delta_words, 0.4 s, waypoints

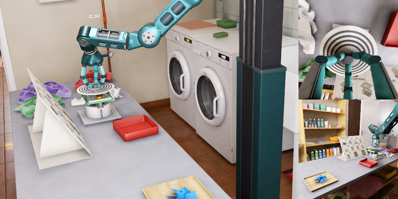R -278 540 1701, 0 100 0, -3 0 -100, 26, tips 0 -20 153, 19 11 152, -19 11 152. Base. Camera 1514, -2 35 94, 100 7 0

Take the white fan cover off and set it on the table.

R right 0 close 20t500521490i475486485m525486485 B500500500
